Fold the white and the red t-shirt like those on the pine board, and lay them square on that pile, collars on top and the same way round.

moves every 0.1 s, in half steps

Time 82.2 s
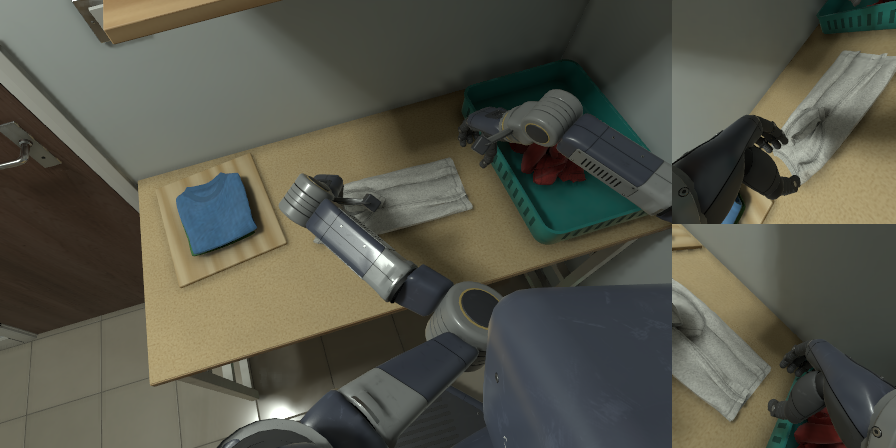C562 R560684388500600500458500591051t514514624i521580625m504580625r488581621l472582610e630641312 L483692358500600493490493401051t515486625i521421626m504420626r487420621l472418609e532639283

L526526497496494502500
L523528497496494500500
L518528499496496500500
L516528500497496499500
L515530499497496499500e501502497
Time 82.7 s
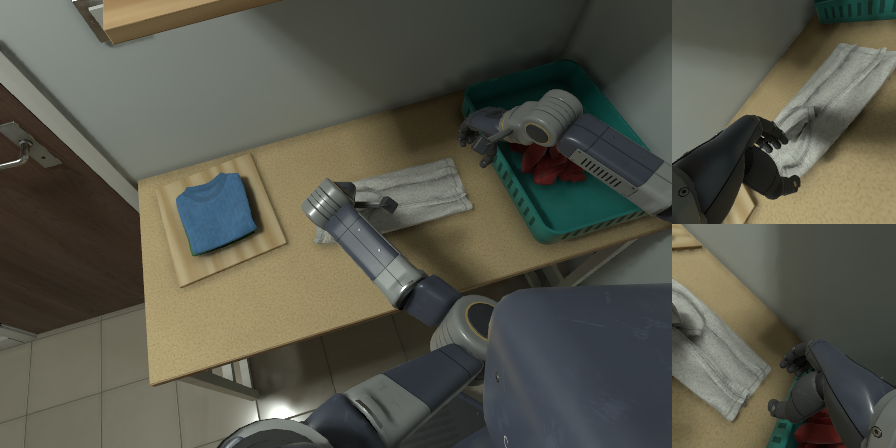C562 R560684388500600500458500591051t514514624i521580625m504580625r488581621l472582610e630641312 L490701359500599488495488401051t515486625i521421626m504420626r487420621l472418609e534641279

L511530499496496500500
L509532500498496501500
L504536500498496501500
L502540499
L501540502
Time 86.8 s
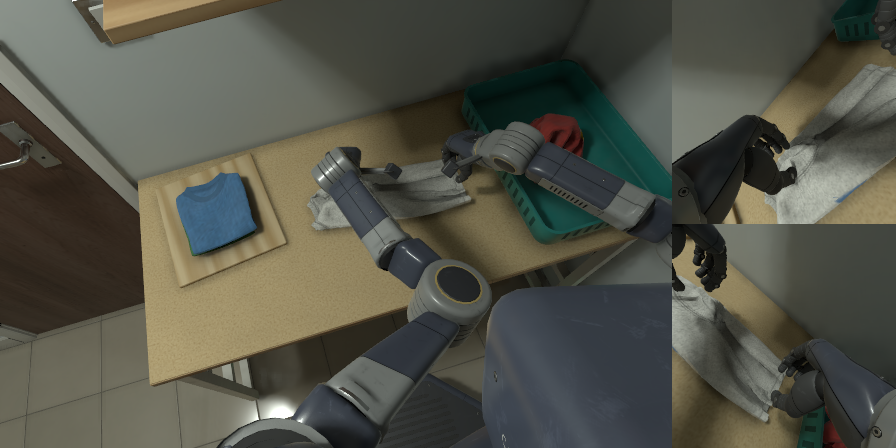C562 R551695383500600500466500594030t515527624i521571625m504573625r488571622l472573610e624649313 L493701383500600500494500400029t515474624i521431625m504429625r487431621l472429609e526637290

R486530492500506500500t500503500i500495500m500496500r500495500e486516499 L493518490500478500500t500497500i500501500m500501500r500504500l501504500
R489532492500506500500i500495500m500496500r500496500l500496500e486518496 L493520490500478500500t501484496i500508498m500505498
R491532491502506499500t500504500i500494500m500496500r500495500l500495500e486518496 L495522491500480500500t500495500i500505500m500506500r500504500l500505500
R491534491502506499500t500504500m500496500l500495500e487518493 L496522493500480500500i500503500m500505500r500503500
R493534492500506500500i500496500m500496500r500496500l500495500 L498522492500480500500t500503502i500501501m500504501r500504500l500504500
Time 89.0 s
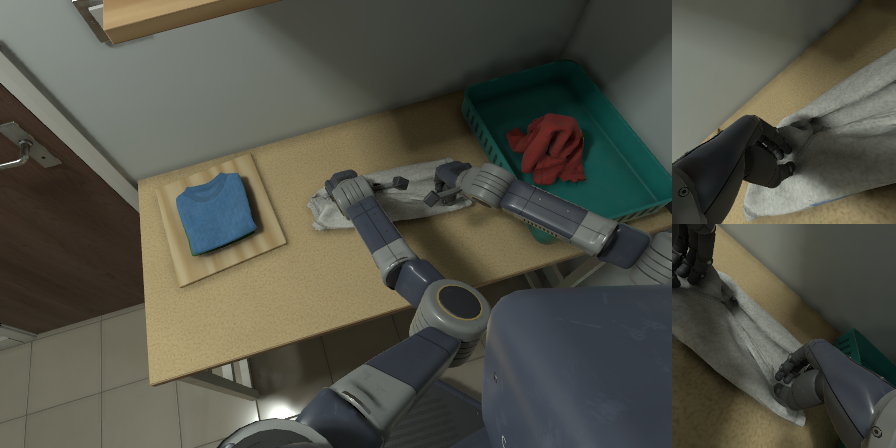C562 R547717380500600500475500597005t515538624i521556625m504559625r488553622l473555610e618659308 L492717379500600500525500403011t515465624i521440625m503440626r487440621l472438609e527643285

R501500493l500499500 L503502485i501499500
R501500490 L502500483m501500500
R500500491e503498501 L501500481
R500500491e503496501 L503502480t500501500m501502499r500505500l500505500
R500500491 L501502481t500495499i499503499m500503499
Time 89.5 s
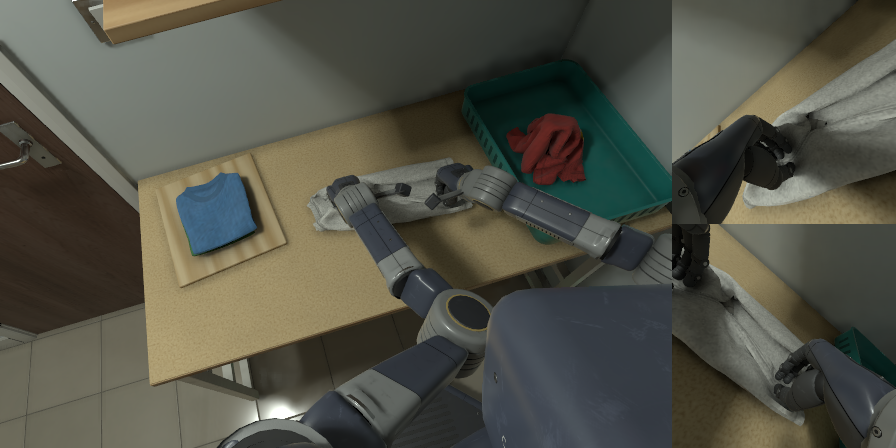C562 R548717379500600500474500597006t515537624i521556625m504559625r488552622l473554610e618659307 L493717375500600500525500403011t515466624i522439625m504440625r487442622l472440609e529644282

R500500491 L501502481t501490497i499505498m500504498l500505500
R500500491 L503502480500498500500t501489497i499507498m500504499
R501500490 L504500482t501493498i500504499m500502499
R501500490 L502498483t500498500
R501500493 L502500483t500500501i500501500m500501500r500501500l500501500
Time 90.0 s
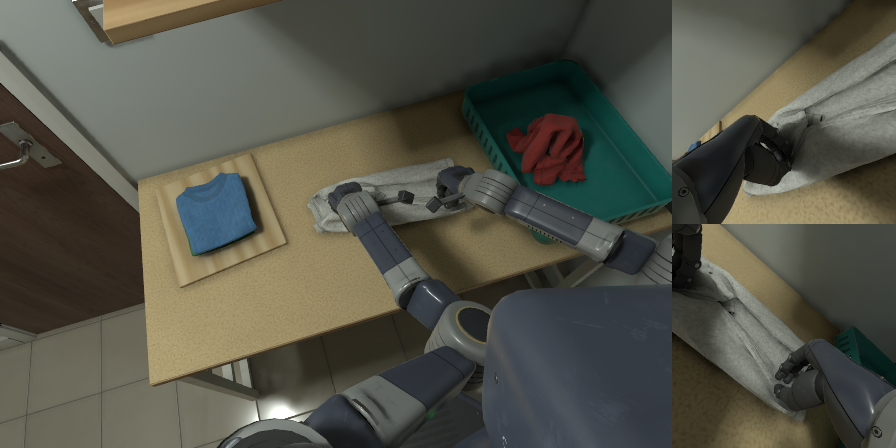C562 R548717377500600500474500597006t515537624i521557625m504559625r488552622l473554610e619659305 L494717371500600500525500403000t516457622i521443624m504443624r487445621l472443609e532645278

R501500493 L502500483t499502501
R500500491 L502500483t499504501i500500501r500502500l500501500
R500500491 L503500480l500502500
R501500490 L503500480t500504501e509498491
R501500490 L502500483t500503501m500500501r500501500
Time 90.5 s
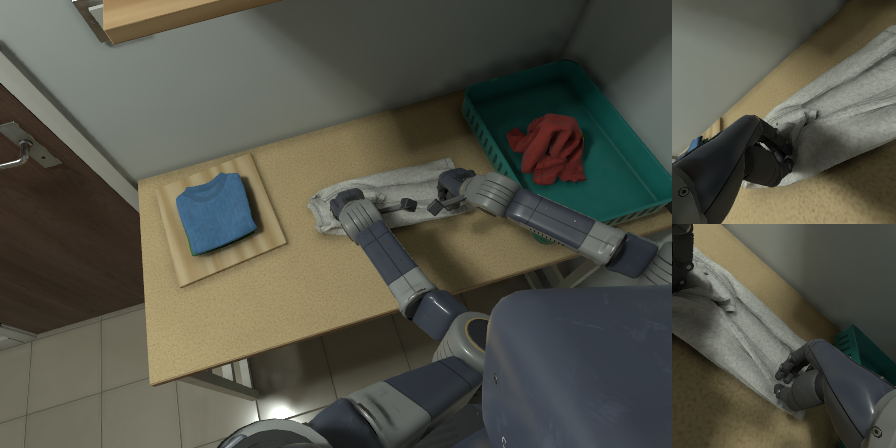C562 R549717375500600500474500597006t515537624i521557625m504559625r488552622l473554610e620660304 L495717366500600500526500403003t515461623i521442625m504444624r487447621l472446609e534646274

R501500493 L503500485t500503501i500501500
R500500496 L501502486
R500500496 L500502488r500501500
R500500496
R500500496
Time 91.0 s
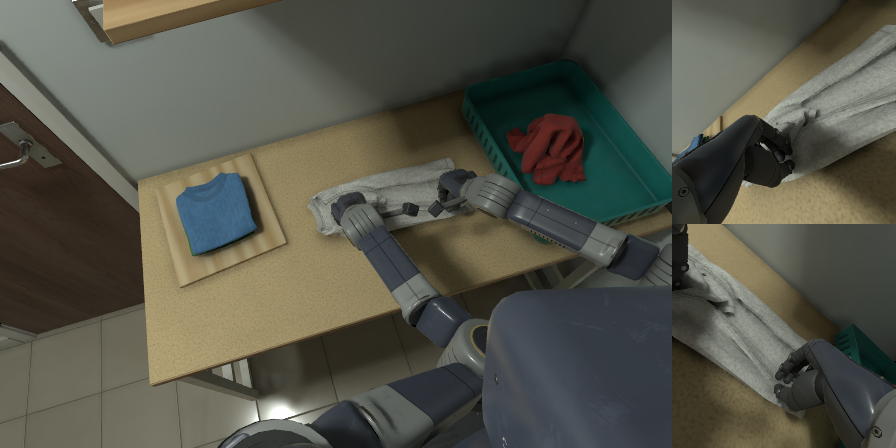C562 R549717375500600500474500597006t515537624i521557625m504559625r488552622l473554610e620660304 L496717364500600500526500403005t515463624i521442626m504444625r487448622l472446609e536646272

hold
hold
Li500501500
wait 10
R499498498 L500498496
R499494498t500497501i500501500m500501500r500503500l500504500 L500496496t500503501i500500499m500498500r500497500l500497500
R499488498t500495501i500504500m500502500r500508500l499508500 L499492498t500505501i500497500m500495500r500492500l500493500
R499484498t500495501i500505500m500503500l498510500 L497486499t500505501m500495500r500492500l500491500
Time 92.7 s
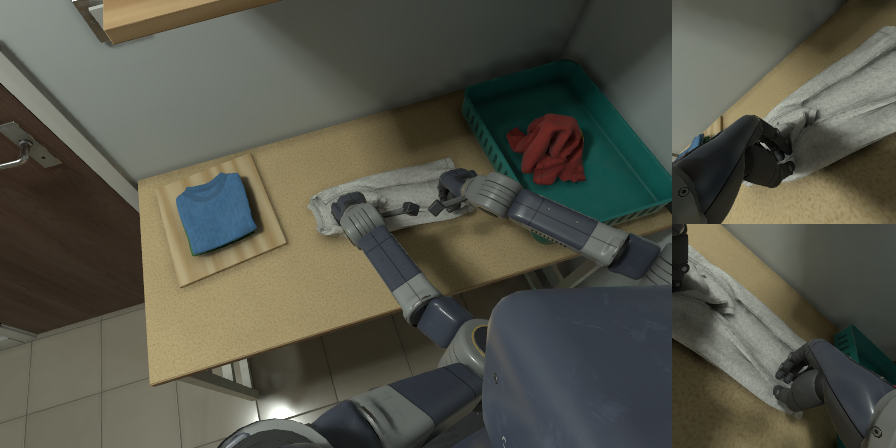C562 R549716374500600500474500597010t515534624i521559625m504560625r488557622l472559610e620660304 L496716364500600500525500403010t515465624i521440625m504441625r487443621l472442609e536646272

R499482498t500493500i500507500m500505500r500508500l500506499 L497482499t500507500i500493500m500493500r500491500l500492500
R499480498t500497500i500503500m500502500r500505500l501505500 L499480498t500503500i500497500m500497500l500494500
R499480498t500494500i500506500m500505500r500508500l501507500 L501480497500502500500t500506500i500494500m500494500r500492500l500493500
R499480498500496500500t500497500i500503500m500503500r500505500l500505500 L499480498500504500500t500503500i500497500m500497500r500496500l501495500
R500478500500486500500t500495500i500505500m500505500r500505500l500505500e516478512 L499480498500514500500t500505500i500496500m500495500r500495500l501495500
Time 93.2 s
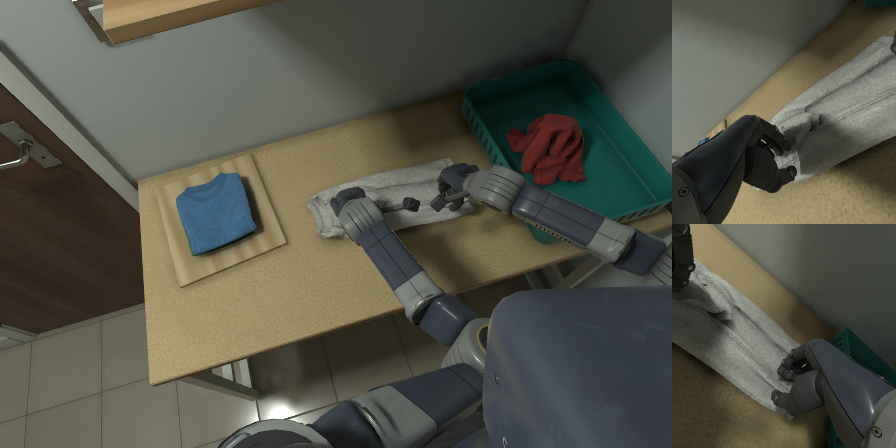C562 R549711375500600500472500596024t515528625i521566625m504566625r488567622l472569609e622658305 L496711364500600500523500403024t515472624i521433626m504434625r487433621l472431609e537644272

R501478502500478500500t500497500e522470515 L501480497500524500500
R501480506500472500500t500497500i500503500m500503500r500503500l500503500e521468514 L503480496502528499500t500504500i500497500m500497500r500497500l500497500
R502478508500470500500t500497500i500503500m500503500r500503500l500503500e519466515 L504480495502528499500t500503500i500497500m500497500r500497500l500497500
R504478511500472500500r500503500l500503500e518462517 L505480493500528500500t500503500
R506480515500472500500t500497500i500503500m500503500r500503500l500503500e515462519 L507480492500528500500t500503500i500497500m500497500r500497500l500497500
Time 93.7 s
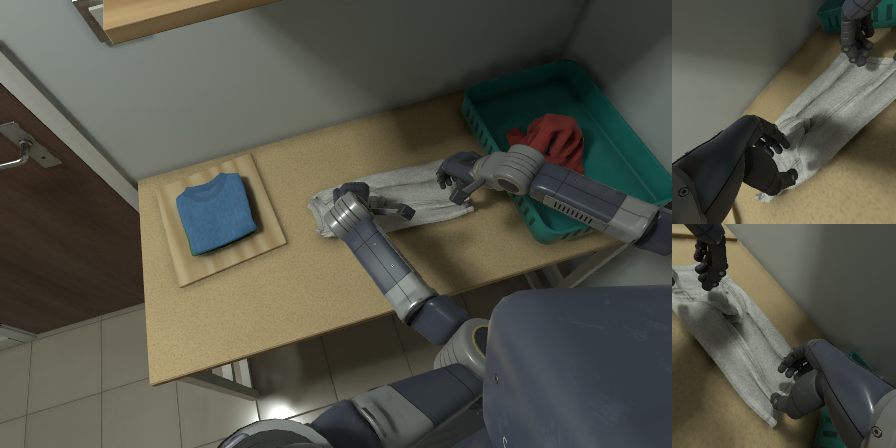C562 R550705377500600500448500585032t515523624i521571625m504571625r488571622l472573609e627649309 L497705363500600500496500400032t515477624i521429626m504429625r487429622l473427609e535646272

R507480517500472500500e513462520 L510480493500528500500
R509480520501472502500t500497500i500503500m500503500r500502500l500503500e509464520 L511480492500528500500t500503500i500497500m500497500r500497500l500497500
R508478523500472500500r500502500l500502500 L511478492499528498500
R509476525500472500500t501497500i500502500m500502500r500503500l500503500 L513478491499528498500t500503500i500498500m500498500r500498500l500498500
R510478527500472500500r500502500 L515478490500526500500e497494511
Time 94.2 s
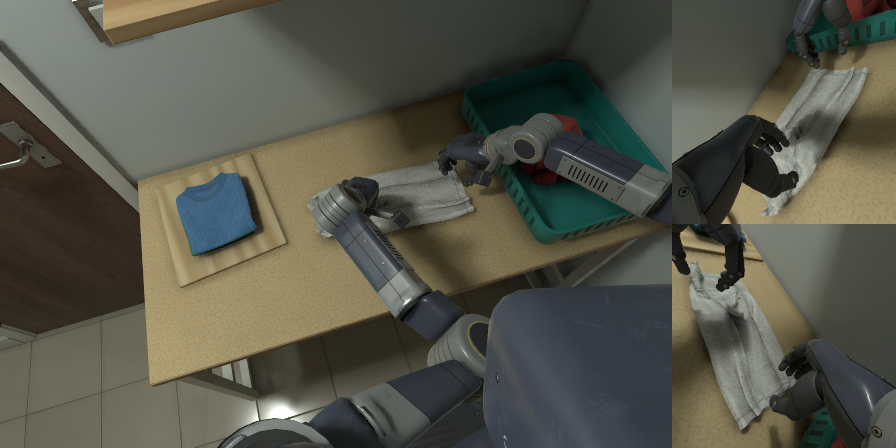C562 R553700384500600500427500568039t515520624i521574625m504574626r488575622l472577609e629640314 L501700361500600500469500405040t515480624i521426626m504426625r487425622l473424609e533647274

R513478527500474500500t500498500i500502500m500502500r500502500l500502500 L515478490500526500500t500502500i500498500m500498500r500498500l500498500e499492510
R510478527501476502500 L515480490500526500500e497496511
R508482523501478502500t500498500r500501500 L512484489500522500500t500501500l500498500
R507486517502482499500 L510486493501516497500
R506490511502488499500t500499500 L506490494501510497500
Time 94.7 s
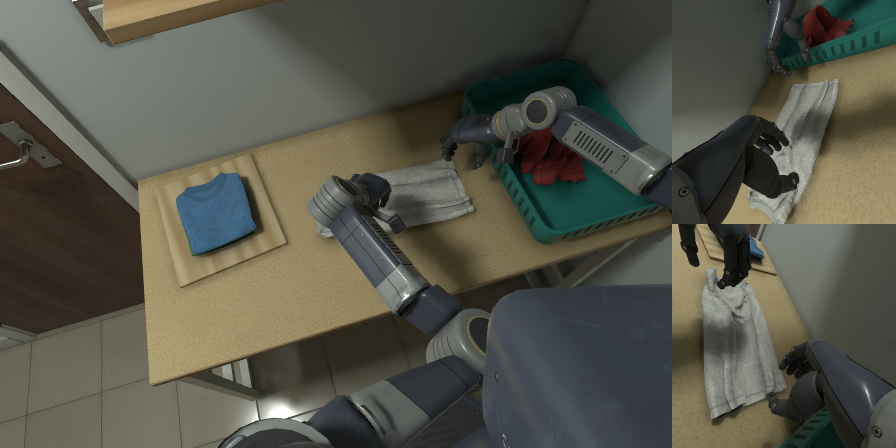C562 R556695391500600500414500552043t515518624i521576625m504576626r488576622l472578609e626637318 L505695359500600500450501413043t515482624i521424626m504424625r487424622l473421609e533646276

R502494504 L502496495500504500500
hold
R499498498
hold
L499498498
hold
Re500500504 Le499502507
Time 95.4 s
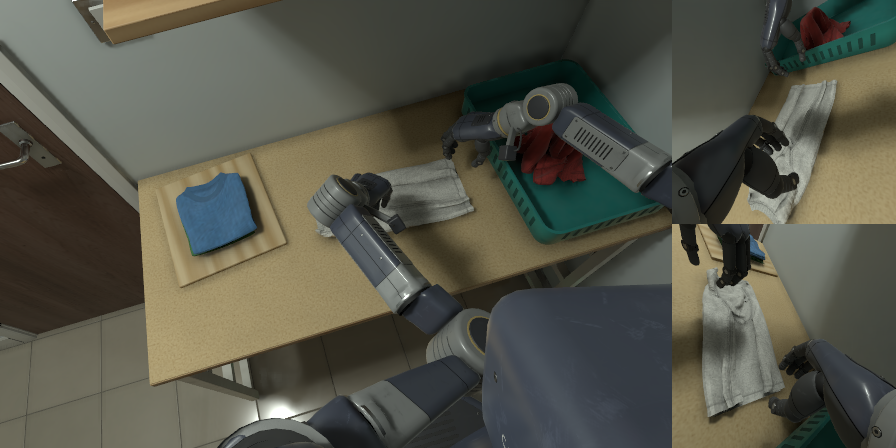C562 R556695392500600500414500551044t515517624i521576625m504576626r488576622l472578609e626637319 L505695359500600500450500414043t515482624i521424626m504424625r487424622l473421609e533646276

Re501504506 Le502508508
R498496496e501510506 Le502514508
Re503514505 L499496498e502516508
Re503516505 Le501518511
Re501520506 Le501520511
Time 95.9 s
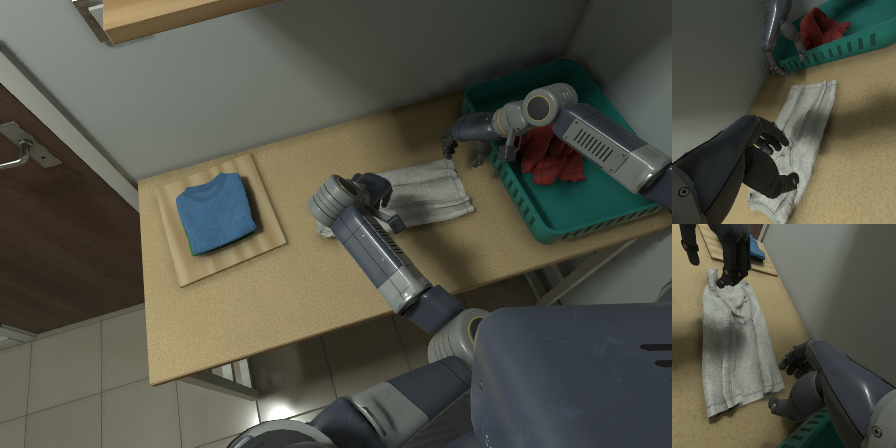C562 R556695392500600500414500551044t515517624i521576625m504576626r488576622l472578609e627640319 L505695359500600500450500414043t515482624i521424626m504424625r487424622l473421609e534650277

Re501520506 Le501520511
Re501518506 Le501520511
Re501518506 Le501520511
Re501518506 Le502520512
Re501520506 Le502520512
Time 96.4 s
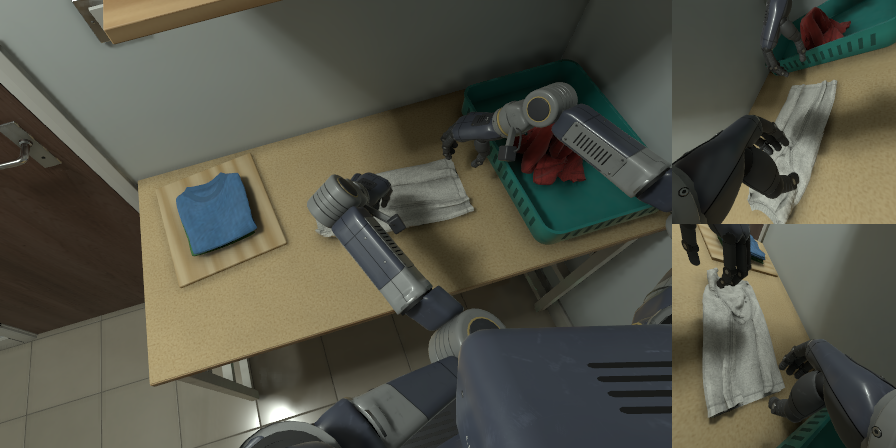C562 R556695392500600500414500551044t515517624i521576625m504576626r487576622l472578609e628645320 L505695359500600500450500414043t515482624i521424626m504424625r487424622l473421609e535656279

R499498498e499518507 Le501518511
Re498514505 L499500498e500514509
Re497512504 Le499510507
R498500496 L498500496
hold
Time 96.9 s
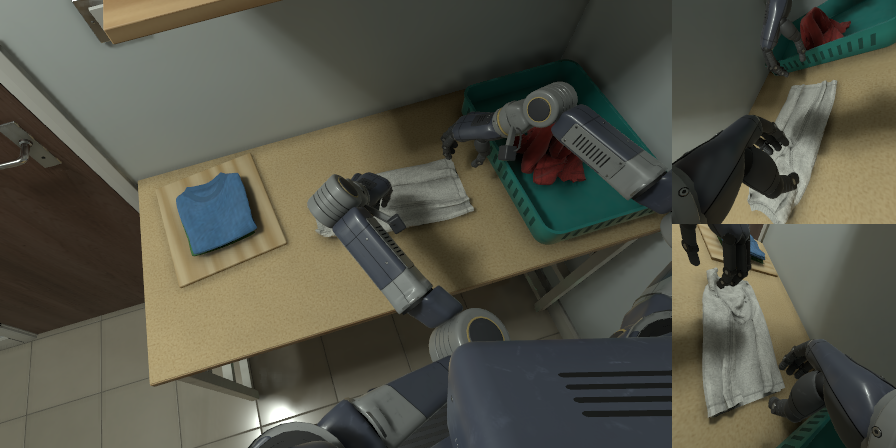C562 R556695392500600500414500551044t515517624i521576625m504576626r487576622l472578609e629649321 L505695359500600500450500414043t515482624i521424626m504424625r487424622l473421609e536660281

hold
hold
hold
B502500500
B508500500
B516500500
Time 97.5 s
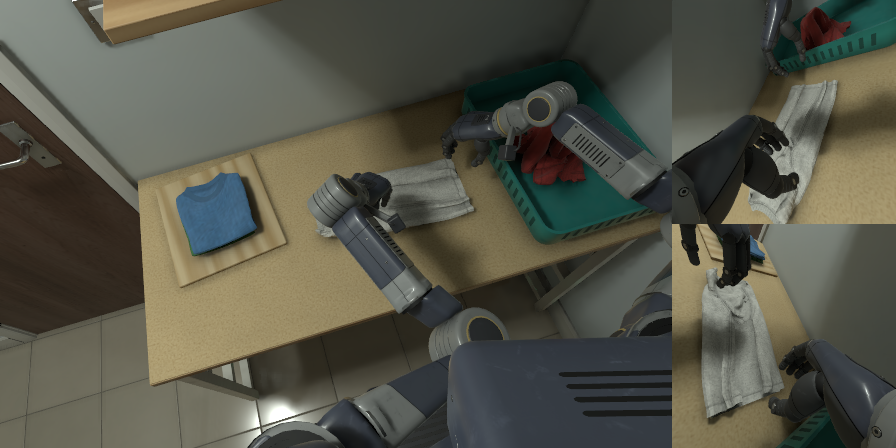C562 R556695393500600500414499551044t515517624i521576625m504576626r487576622l472578609e629649322 L505695360500600500450500414043t515482624i521424626m504424625r487424622l473421609e536660282

B518500500
B511500500
hold
hold
hold
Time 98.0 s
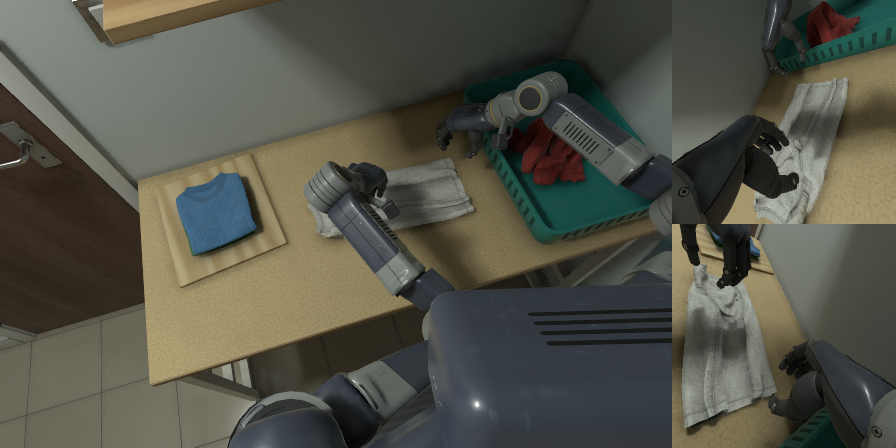C562 R554695398500600500414500551044t515517624i521576625m504576626r487576622l472578609e628649327 L503695365500600500450500414043t515482624i521424626m504424625r487424622l473421609e535660287

hold
hold
hold
hold
hold
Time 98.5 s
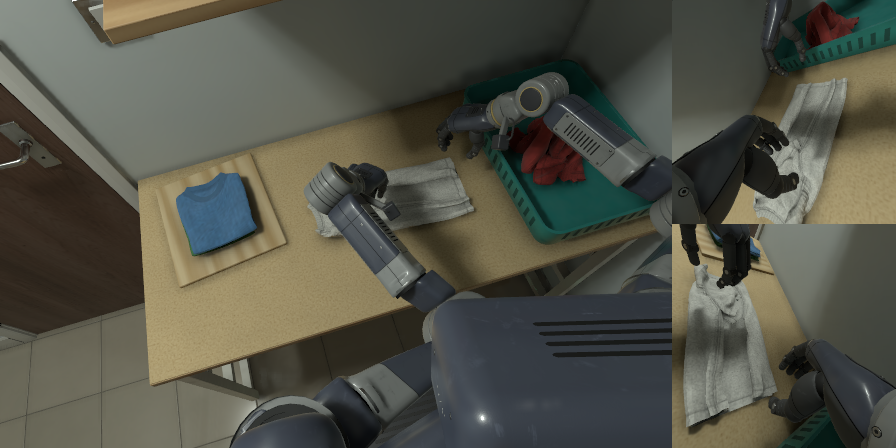C562 R554695398500600500414500551044t515517624i521576625m504576626r487576622l472578609e627649327 L503695366500600500450500414043t515482624i521424626m504424625r487424622l473421609e534660287

hold
R497498499500498500500 L513498500500502500500
R496500502500496500500 L531500503500504500500
R495500503500494500500 L551500506500506500500
R493500504500492500500l500501500 L567502509500508500500i500499500r500499500
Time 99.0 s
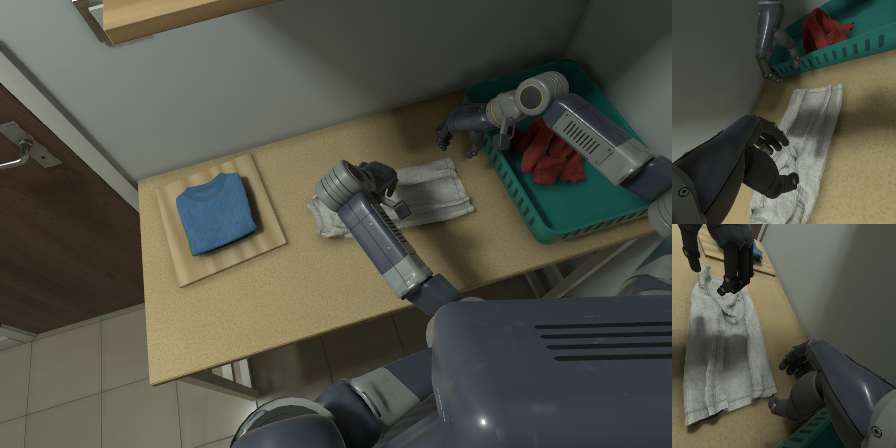C562 R554695399500600500413500548044t515517624i521576625m504576626r487576622l472578609e626649328 L510695366500600500447500415043t515482624i521424626m504424625r487424622l473421609e536660284

R493502504501490502500 L576502511500510500500e515492482
R494504506501488502500 L583504510500512500500e515490485
R494506506500488500500 L581506511500512500500e509494488
R494506506500488500500 L576506511500512500500e504496495
R494508506501488502500 L571508509500512500500e504496498
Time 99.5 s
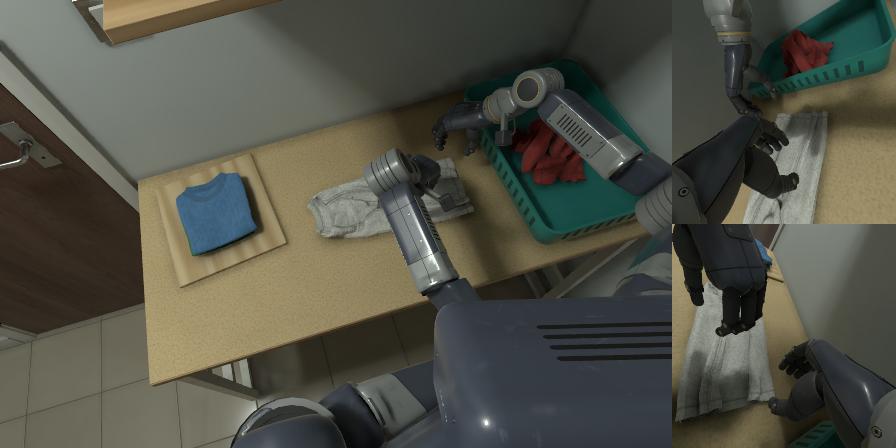C562 R553697401499600500408499540044t515517624i521576625m504576626r487576622l472579609e623651330 L530697369499600499439499421043t515482624i521423626m504424625r487423622l473421609e539658281

R493510504501488502500i500501500m500501500r500501500 L566510508500512500500t500501500m500499500e503494501
R495512503500488500500 L558510507500512500500
R495512503500488500500 L553512505500512500500
R495514503503488501500 L546516505500512500500
R496516502501488502500 L540516503500512500500
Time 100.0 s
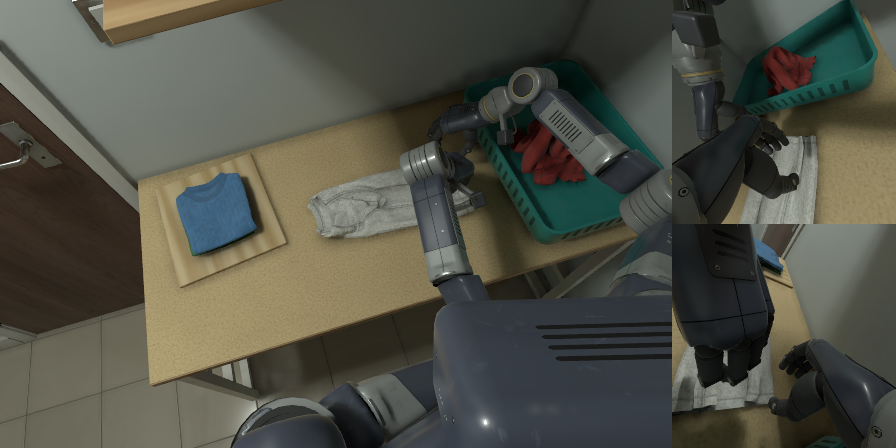C562 R551701403498600501404498527045t515517624i522577625m504577626r487577622l472579609e618653332 L549701372498600498429498429044t515483624i521423626m504423625r487423622l473421609e539658281

R496518500500488500500 L533518502500512500500
R496518500500488500500t500499500l500501500 L527518504500512500500l500499500
R497518499500488500500 L522520502500512500500
R499520498501490502500 L516522500500510500500
R499526498501492502500 L508524498500508500500
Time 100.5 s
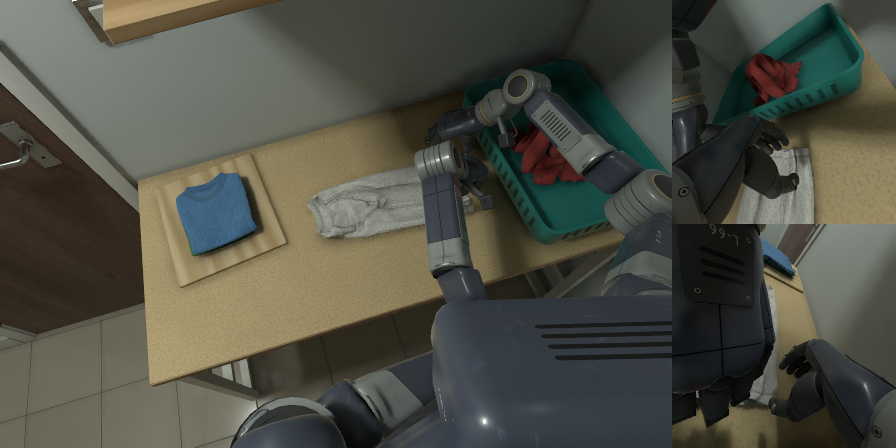C562 R551707403496600500401497516045t515517624i522577625m504577626r487577622l472580609e614656334 L557707373498600498422497438045t514483624i521423626m504423625r487423622l473421609e537659284

R499530498502492499500 L502528499500508500500
R499536498e486510503 L499538498e492508507
R498542496e489512501 L498542496
R498534496 L498534496
R499522498 L499524498
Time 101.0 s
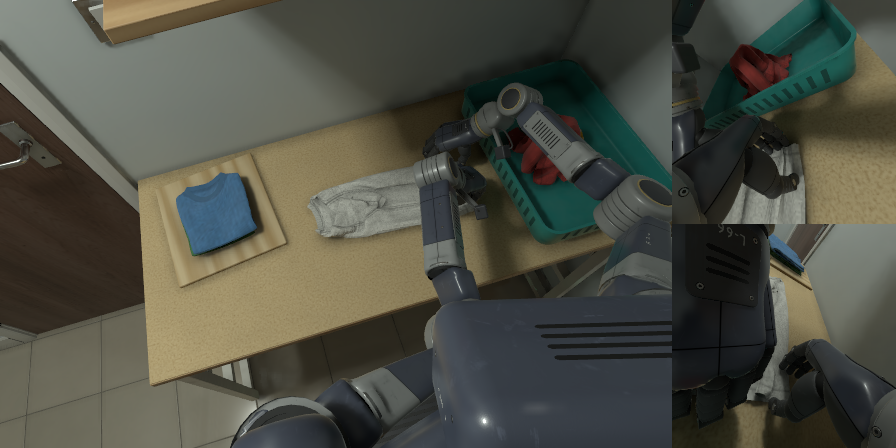C562 R551717403497600501401497513045t515517624i522577625m504577626r487577622l472580609e611659334 L557717374497600498420496440045t515483624i521423626m504423625r487423622l473420609e535661285

R499512498 L499512498
hold
Ri499501500 Lt501500500m500498501
hold
Rt501504500i499498500m500499500r500494500l500493500 Lt501497500i500502500m500499501r500506500l500506500
Rt501510498i500495499m500497499 Lt501490499i500506499m500501500
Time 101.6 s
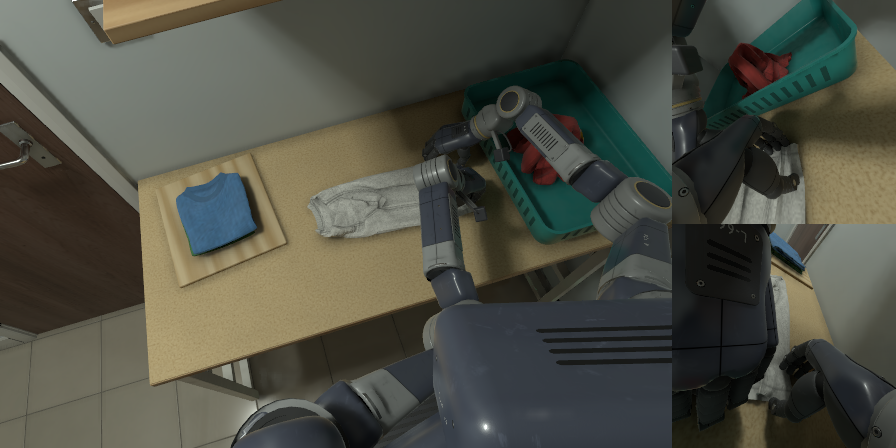C562 R551718403497600501401497513044t515517624i521576625m504576626r487575622l472576610e611660334 L557718374498600498420497440043t515483624i521424626m504424624r487426622l472423609e534662285

Rt501517497i500492499m500495499 Lt501484498i499509499m500503500
Rt501516497i500491499m500495499r500497500 Lt501485497i499508498m500504500r500503500l500503500
Rt501517496i500489498m500494499r500498500l501498500 Lt501483496i499509498m500506500r500503500l500503500
Rt501510498m500495499r500496500l500496500 Lt501491498i500506499m500506500r500504500l500505500
Rt500507499i500491499m500495500r500495500l500495500 Lt500494499i500505500m500506500r500504500
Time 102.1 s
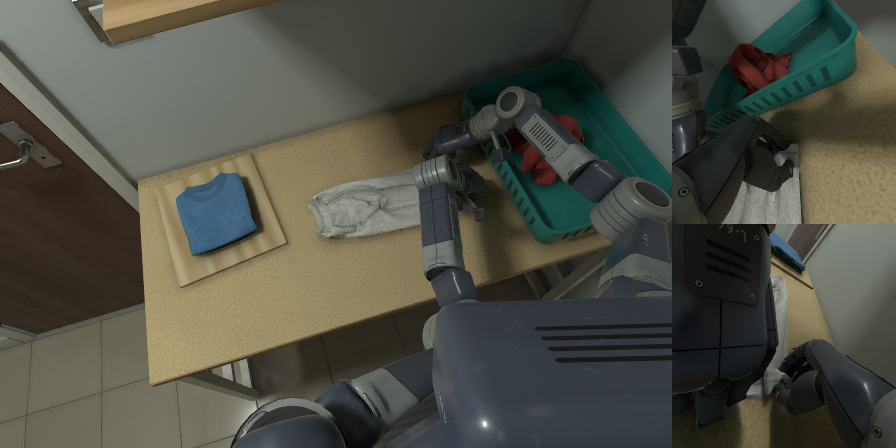C562 R550718403496600501401496513014t516539620i521566623m504569624r488569622l472570609e611660334 L558718374498600498420497440015t516463621i520436623m504429624r487432622l472430609e534662285

Rt500500501i500495500m500496500r500495500l500495500 Lt500499500m500505500r500504500l500504500
Rt500501501i500495500m500496500r500496500l500496500 Lt500497500i500504500m500505500r500504500l500504500
Rt500499501r500496500l500496500 Lt500499500i500503500r500504500l500504500
Rt500501500i500495499m500497500r500496500l500496500 Lt500494499i500505499m500504500l500504500
Rt500500501r500496500l500496500 Lt500496499m500504500r500503500
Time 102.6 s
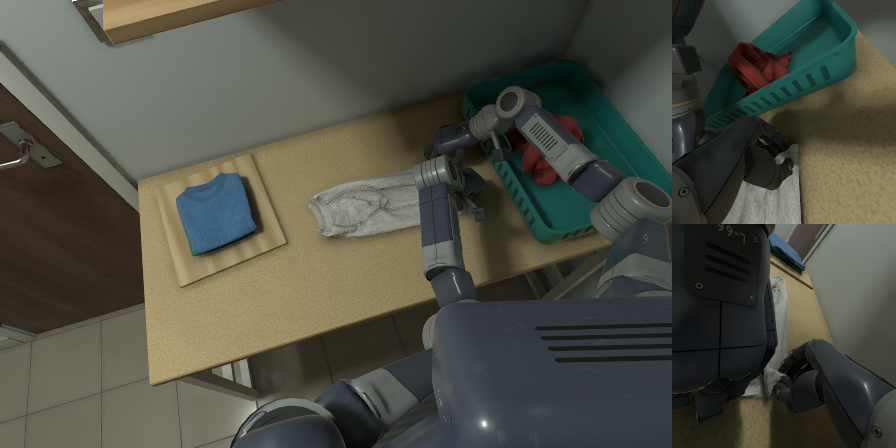C562 R550718403496600501401496513009t516539621i521563624m504564624r488562622l472564610e611660334 L557718374498600498420497440007t516460621i520441624m504435624r487437622l472436609e534662285

Rt500506499i500493499m500496500 Lt501489496i500507498m500505499r500503500l500502500
Rt500507498i499493499 Lt501492497m500505500r500503500l500502500
Rt501516493i499488497m500493498r500498500l500498500 Lt502484493i500510497m500506499l500502500
Rt501513494m500494498r500497500l500497500 Lm500506499r500502500l500502500
Rt502517492i500486495m500493498 Lt503480490i499513495m500507498r500502500l500503500
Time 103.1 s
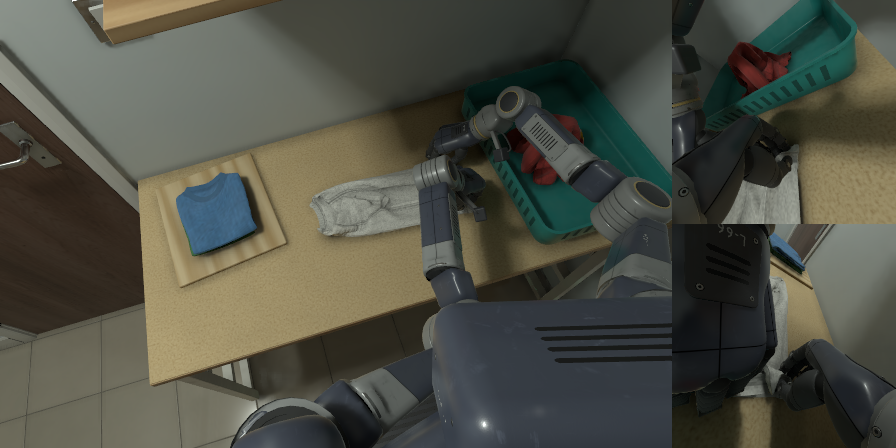C562 R550718403496600501401496513000t516544620i521560624m504559624r488558622l472560610e611660334 L557718374498600498420497440001t516457620i521442624m504440623r487441621l472439609e534662285

Rr500498500 L498502496t503479489i499515494m500507498r500502500
Rt503521490i499483494m501493498r500498500l501498500 Lt503478489i499516494r500502500l500503500
Rt503522488m501492497 Lm501507498r500502500
Rt503522488i499482493r500498500l500498500 Lt503477489i500517494r500502500
Rt503523488i499481493m500491497r500498500l500498500 Lt503477488i500518493m501508498r500502500l501502500
Lt503476487r500502500
